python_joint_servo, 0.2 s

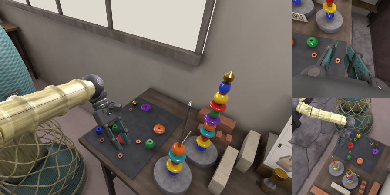R joints 107 23 70 119 62 93 -56, 699 -7 104, 59 -29 -75, -44 -90 0, 30. Torso joints 557. Camera 895 -329 605, -24 75 -61, 94 33 3
arm.servo_j([1.864, 0.405, 1.215, 2.085, 1.076, 1.624, -0.983])
arm.gripper.move(0.030)
torso.move(0.557)

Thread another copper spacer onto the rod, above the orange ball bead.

arm.servo_j([1.839, 0.389, 1.193, 2.109, 1.057, 1.632, -0.933])
